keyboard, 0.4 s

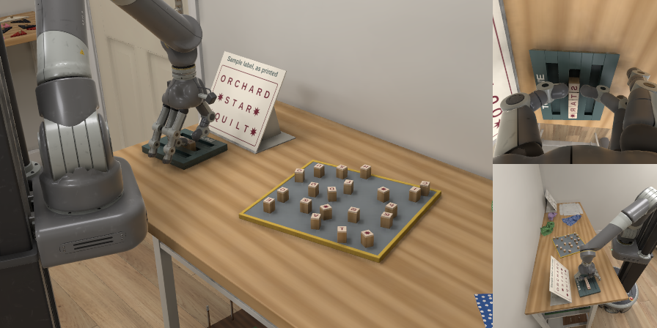R -184 711 1617, -1 100 -2, -71 -2 -71, 19, tips 0 -23 157, 30 100 175, 0 19 160, -30 98 175. Base. Camera 748, -2 44 90, 100 5 0

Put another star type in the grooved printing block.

> d1 r17 thumb 0 1 1 index 0 20 -15 ring 0 22 -15
